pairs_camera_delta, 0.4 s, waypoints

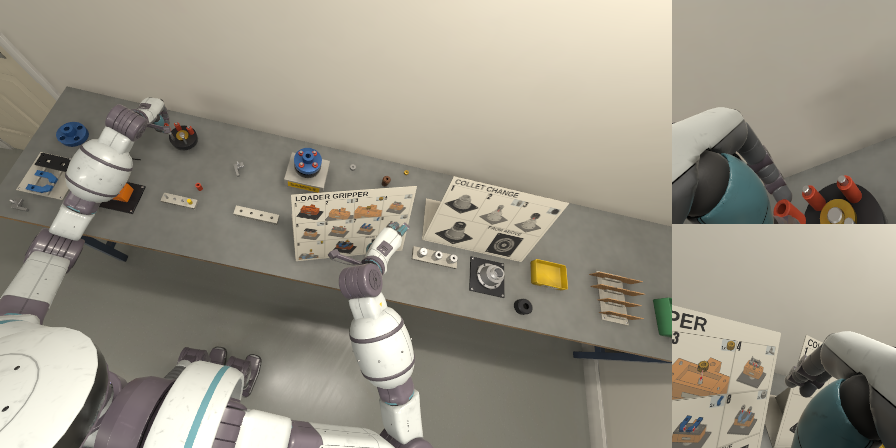R 149 62 988, 12 10 99, 67 -74 -1, 119, tips 21 -14 152, 30 130 154, 6 130 155. L -637 -370 1171, -14 19 97, 5 98 -19, 4, tips 21 -40 153, 24 -74 154, 9 -55 79. Base. Camera 1169, 11 -35 -93

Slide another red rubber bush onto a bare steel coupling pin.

R: position x=-1 y=+0 z=+0 rotation rx=+0.2 ry=-0.1 rz=-0.3 thumb thumb_x=+0 thumb_y=+0 thumb_z=+0 index index_x=+0 index_y=+0 index_z=+0 middle middle_x=+0 middle_y=+0 middle_z=+0 | L: position x=-1 y=+2 z=+8 rotation rx=+0.5 ry=-0.1 rz=+0.0 grip=-4 thumb thumb_x=+1 thumb_y=-10 thumb_z=-3 index index_x=+2 index_y=+10 index_z=-3 middle middle_x=+0 middle_y=+0 middle_z=+0 | base forward=+0 left=+0 turn_left=+0.0
